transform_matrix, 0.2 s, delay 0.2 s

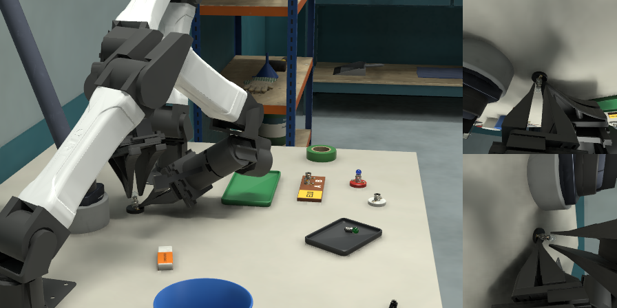R 89 73 15, -82 13 -55, -54 11 83, 0. L 68 78 35, 27 -27 -92, 68 74 -1, 19. Camera 569 -1094 517, -25 92 -31, 96 26 -1
right matrix: -0.172 -0.544 -0.821 0.089 -0.985 0.110 0.134 0.073 0.017 0.832 -0.554 0.015; gripper: 0.000
left matrix: -0.683 0.677 0.272 0.068 0.622 0.735 -0.270 0.078 -0.383 -0.015 -0.924 0.035; gripper: 0.019

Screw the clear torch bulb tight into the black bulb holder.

right matrix: -0.172 -0.544 -0.821 0.089 -0.985 0.108 0.134 0.073 0.016 0.832 -0.555 0.015
left matrix: -0.913 0.036 0.406 0.069 0.025 0.999 -0.031 0.073 -0.406 -0.018 -0.913 0.037; gripper: 0.013
